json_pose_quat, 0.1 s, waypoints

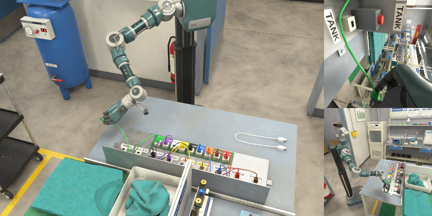R 462 -623 916, -46 -66 -59, 82 -58 1, 3, tips 15 34 124, 16 59 125, 7 44 67, -10 42 60, -21 40 54. Base. Camera 1607 -600 2003, -71 17 -68, 28 96 -5
{"arm": {"position": [0.462, -0.623, 0.916], "rotation": [0.213, 0.792, 0.408, -0.402], "gripper": 0.003, "thumb": [0.015, 0.034, 0.124], "index": [0.016, 0.059, 0.125], "middle": [0.007, 0.044, 0.067], "ring": [-0.010, 0.042, 0.060], "little": [-0.021, 0.040, 0.054]}, "base": [0.000, 0.000, 0.000]}

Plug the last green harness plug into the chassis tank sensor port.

{"arm": {"position": [0.462, -0.623, 0.915], "rotation": [0.210, 0.793, 0.411, -0.396], "gripper": 0.000, "thumb": [0.015, 0.039, 0.123], "index": [0.016, 0.054, 0.123], "middle": [0.007, 0.044, 0.066], "little": [-0.022, 0.041, 0.053]}, "base": [-0.031, -0.059, 0.095]}
